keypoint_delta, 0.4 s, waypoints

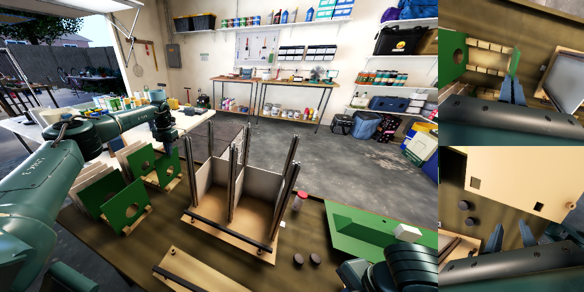R 279 462 82, 0 100 1, 14 1 -99, 34. L -237 377 579, 0 100 0, 91 0 -42, 3. Base. Head 19 31. Camera 571, 0 51 86, 100 0 0

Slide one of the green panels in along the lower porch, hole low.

R500500500 L556350460493500498506500502 B500500500
